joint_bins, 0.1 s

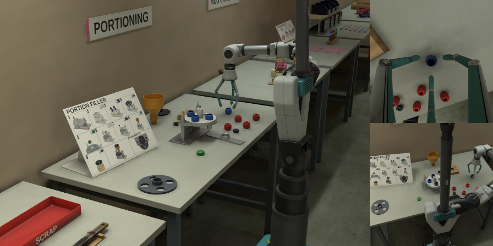R joints 113 71 -115 81 -84 84 -26, 540 -478 54, 0 0 -100, -82 -57 0, 73, tips 0 -43 199, 37 21 200, -37 21 200. Torso joints 298. Base. Camera -580 1940 900, 47 -81 -34, -87 -50 0

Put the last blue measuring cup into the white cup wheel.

127 128 128 128 128 127 128 102 128 130 128 126 127 128 129 127 128 128 128 128 128
